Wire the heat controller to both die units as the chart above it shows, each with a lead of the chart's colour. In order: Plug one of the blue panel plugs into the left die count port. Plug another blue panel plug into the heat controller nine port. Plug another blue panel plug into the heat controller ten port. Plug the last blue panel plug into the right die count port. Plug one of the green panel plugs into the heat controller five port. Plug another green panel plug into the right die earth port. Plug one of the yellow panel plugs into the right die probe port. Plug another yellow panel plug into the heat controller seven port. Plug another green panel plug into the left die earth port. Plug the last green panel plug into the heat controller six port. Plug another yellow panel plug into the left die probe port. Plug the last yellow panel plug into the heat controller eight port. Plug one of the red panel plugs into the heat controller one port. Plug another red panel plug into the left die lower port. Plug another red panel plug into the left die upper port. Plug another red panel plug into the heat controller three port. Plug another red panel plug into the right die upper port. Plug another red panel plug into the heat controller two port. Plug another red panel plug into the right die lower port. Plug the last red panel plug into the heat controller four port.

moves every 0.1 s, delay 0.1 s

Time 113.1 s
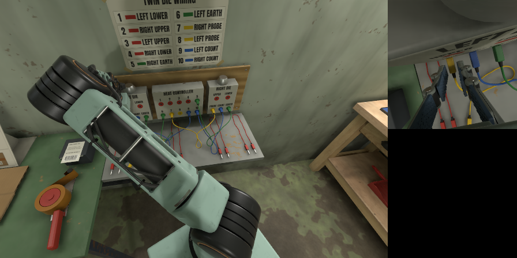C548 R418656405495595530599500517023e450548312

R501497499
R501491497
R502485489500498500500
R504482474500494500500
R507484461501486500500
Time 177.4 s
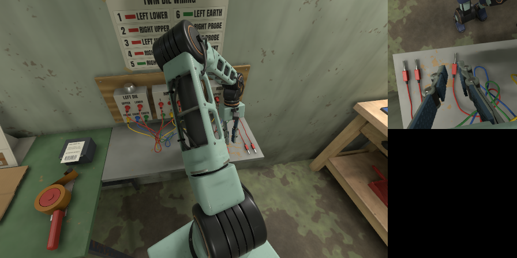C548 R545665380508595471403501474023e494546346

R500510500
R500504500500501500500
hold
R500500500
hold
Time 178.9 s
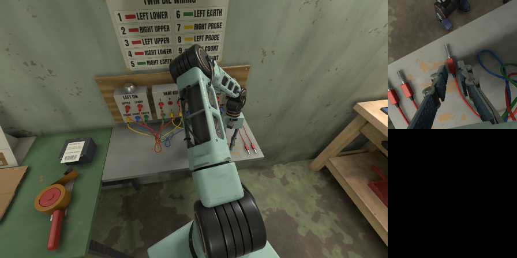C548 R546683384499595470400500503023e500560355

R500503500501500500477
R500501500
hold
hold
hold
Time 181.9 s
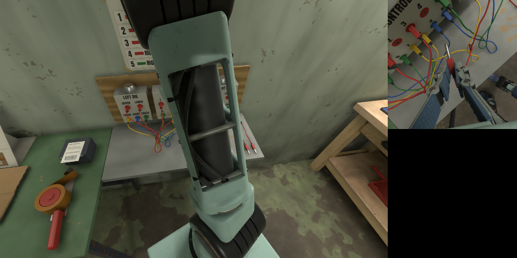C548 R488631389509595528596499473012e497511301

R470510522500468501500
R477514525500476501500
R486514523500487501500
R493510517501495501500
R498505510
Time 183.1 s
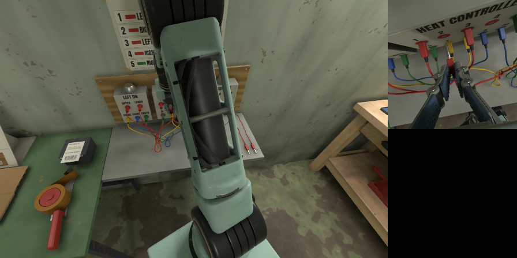C548 R475638403495596529599500517012e497517316

R499502508
R498502510
R498501509
R499500509
R499500510
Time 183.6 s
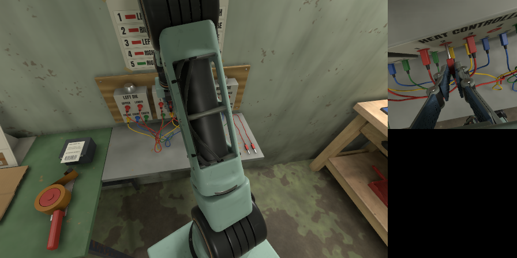C548 R474638407495596529599500517012e496519318

R498500514
R498501515
R498500513
R498500512
R498501516
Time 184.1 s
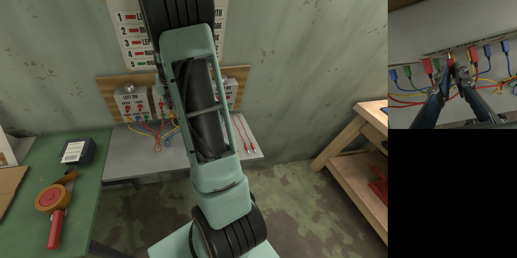C548 R473638412495596528599500517012e495521323

R497501518
R498501513
R499501509
R500501504
R500501500
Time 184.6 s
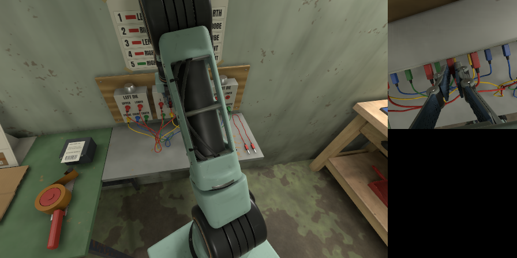C548 R473638415495596527599500517012e494523325

R501501499
hold
hold
R500500499500500500511
hold
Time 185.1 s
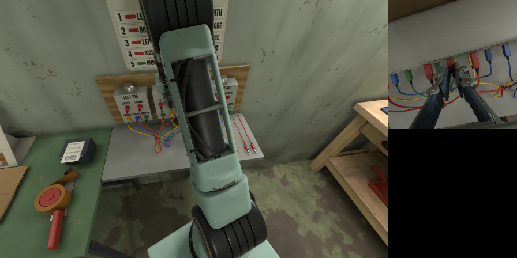C548 R473638414495596529599500517012e495522323

R500500500
hold
R500496499
R501490497
R502484487500503500500
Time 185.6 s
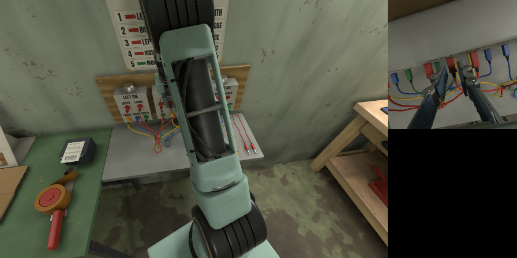C548 R473637413495596529599500517023e495522322

R504483472500509500500
R510486462500519499500
R521494460499529499500
R530500465499535500500
R536501471499538500500
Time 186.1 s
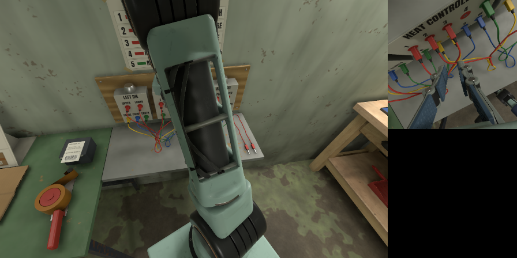C548 R480631397505595529599500483023e494514308

R541501475499539499500
R543501479499538499500
R545502483499538500500
R546504486499538500500
R547507489499538499500
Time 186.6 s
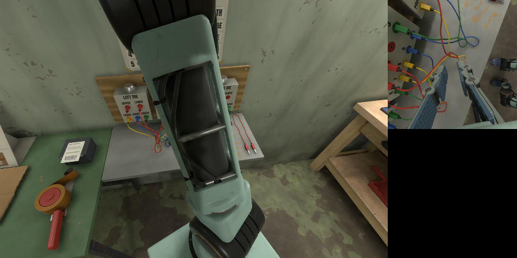C548 R503631385522596519563501422023e493512301

R547510492499538499500
R548513495499538500500
R548516498499538500500
R546518501499537500500
R546520505500537499500
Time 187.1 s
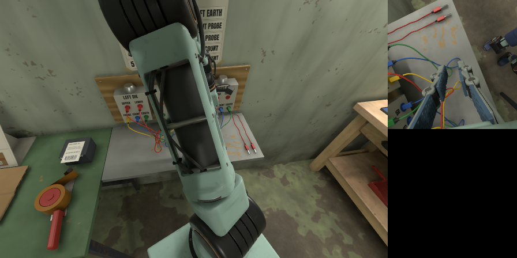C548 R529638382529596498495500400023e489518313

R546522507500537499500
R547524508500537500500
R545526509500536500500
R545528508500536500500
R542529508501535500500
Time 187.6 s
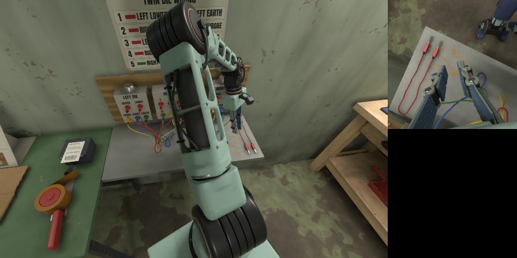C548 R553650386521595479431499427023e494535338

R541530507501535500500
R533530505501532500500
R523529504501526500500
R513524502501518500500
R505517501501510500500
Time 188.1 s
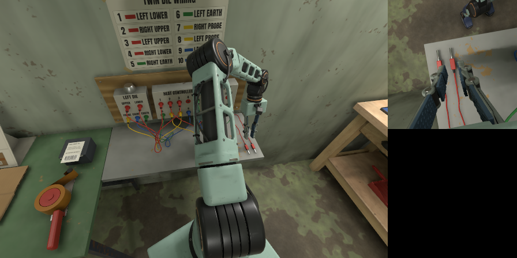C548 R571666389506595471403500477023e511556355

R501510500501504500500
R499505500
hold
hold
R500499500
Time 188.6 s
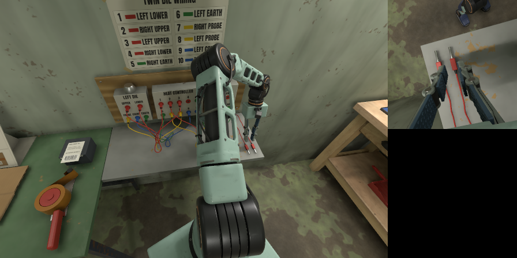C548 R571670389504596471401500483023e514560357

hold
R500501500
R500506500
R499512501
R499519501
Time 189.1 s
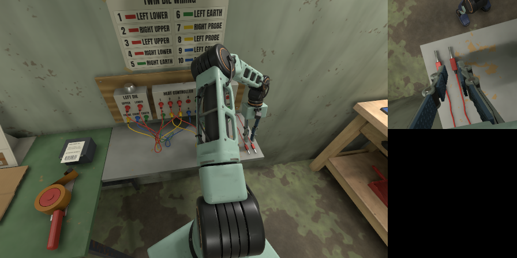C548 R571672389505596471401500483023e514561357

R500523501499500499500
R500523500
R500518500
R500511500
R500507500501500500477
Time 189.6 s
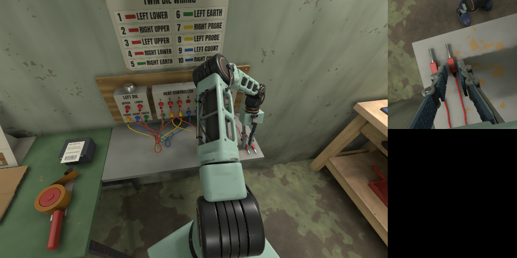C548 R571683390505595470401500483023e515568360

hold
hold
hold
hold
hold
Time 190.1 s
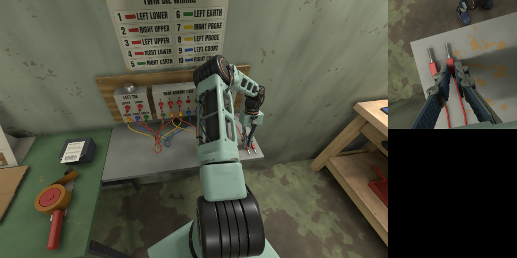C548 R571684390505595471401500483012e515569360

R500499500
R500494500500499500500
R500486500500495500500
R499475501500487500500
R498467502500478500500
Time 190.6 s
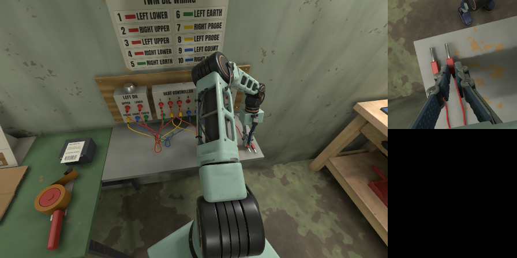C548 R571679390507595471403500477012e514566359

R496463507500470500500
R494462512500465499500
R491463515500463499500
R489466515499463499500
R488469515500463499500
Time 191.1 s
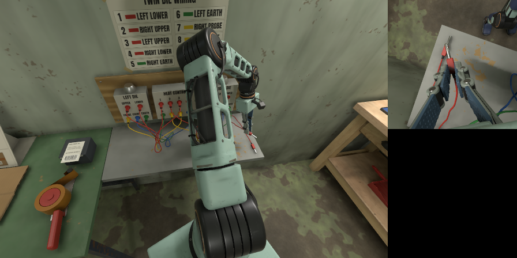C548 R568659395522596481434500425012e506549351

R488470516500461500500
R487472514500462500500
R487474514500461500500
R487478512500461500500
R488481510500460500500
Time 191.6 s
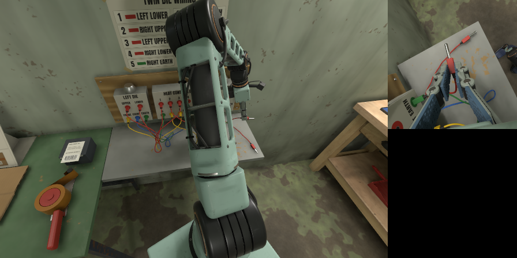C548 R561644403530595500501500400012e503534339

R488484508501459500500
R489487505501460500500
R490492501501460500500
R490496499500459500500
R491498499500459500500
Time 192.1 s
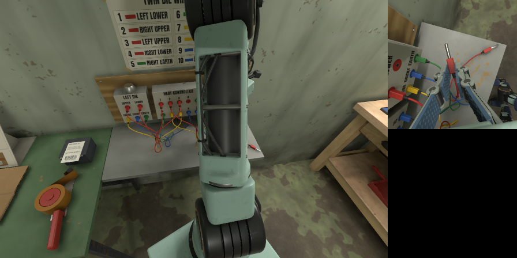C548 R554638405521595521571500429012e511521326

R491499501500458500500
R491499506500459500500
R492499511501462501500
R494500515500468501500
R496500517500474500500
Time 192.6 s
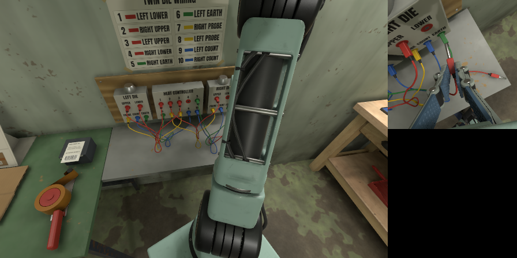C548 R550638408501595530600500496012e528518320

R497500516501484500500
R498500513501493500500
hold
hold
R500500500
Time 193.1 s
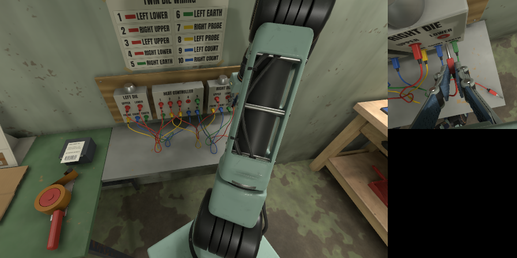C548 R548638415495595529599500517012e534521324

hold
R500500501
R499501504
R498502507
R498502509
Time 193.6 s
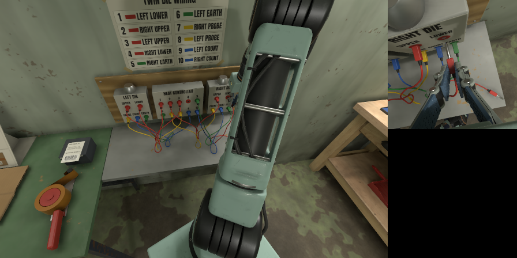C548 R548638416495595530599500516012e534522325

R498500509
R499499510
R499500511
R499500511
R499500511
